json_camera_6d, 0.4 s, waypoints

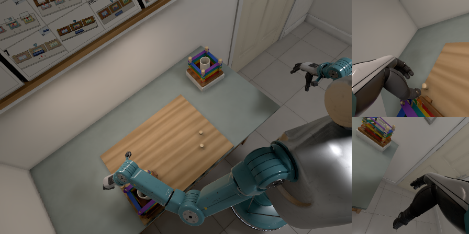R 617 -185 1017, 12 44 89, -31 -84 45, 96, tips 15 -12 123, 21 106 124, 4 106 125. L -271 311 961, 10 44 89, 96 -27 3, 42, tips 15 -18 124, 21 -75 125, 4 -75 125. Base. Camera 1070, -12 -43 -89
{"right": {"position": [0.617, -0.185, 1.017], "rotation": [-0.942, 0.332, -0.037, -0.313, -0.836, 0.450], "gripper": 0.096, "thumb": [0.015, -0.012, 0.123], "index": [0.021, 0.106, 0.124], "middle": [0.004, 0.106, 0.125]}, "left": {"position": [-0.271, 0.311, 0.961], "rotation": [-0.259, -0.854, 0.452, 0.961, -0.274, 0.033], "gripper": 0.042, "thumb": [0.015, -0.018, 0.124], "index": [0.021, -0.075, 0.125], "middle": [0.004, -0.075, 0.125]}, "base": [0.000, 0.000, 0.000]}

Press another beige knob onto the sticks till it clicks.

{"right": {"position": [0.617, -0.185, 1.017], "rotation": [-0.942, 0.333, -0.037, -0.313, -0.837, 0.448], "gripper": 0.096, "thumb": [0.015, -0.012, 0.123], "index": [0.021, 0.106, 0.124], "middle": [0.004, 0.106, 0.125]}, "left": {"position": [-0.276, 0.336, 1.005], "rotation": [-0.284, -0.848, 0.446, 0.955, -0.292, 0.054], "gripper": 0.042, "thumb": [0.016, -0.018, 0.124], "index": [0.021, -0.075, 0.125], "middle": [0.004, -0.075, 0.125]}, "base": [0.000, 0.000, 0.000]}
